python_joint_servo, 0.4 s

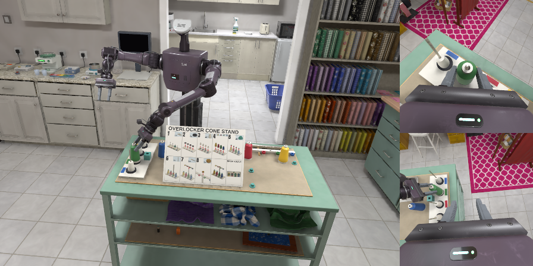R joints 109 64 -92 100 -70 -3 -68, 605 -292 1159, 56 15 -82, 26 -97 0, 46. L joints 83 14 -108 63 -27 -2 -84, 688 -49 925, 48 -47 -74, -70 -71 0, 46. Torso joints 779. Base. Camera 1969 773 1808, -84 -28 -46, -33 94 4
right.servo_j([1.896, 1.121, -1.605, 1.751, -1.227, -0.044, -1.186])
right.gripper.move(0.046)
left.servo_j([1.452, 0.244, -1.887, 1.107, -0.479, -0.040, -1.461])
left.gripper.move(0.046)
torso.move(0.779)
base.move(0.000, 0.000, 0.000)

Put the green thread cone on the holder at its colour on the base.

right.servo_j([1.896, 1.121, -1.605, 1.750, -1.227, -0.044, -1.186])
left.servo_j([1.451, 0.244, -1.888, 1.104, -0.480, -0.037, -1.462])
left.gripper.move(0.061)
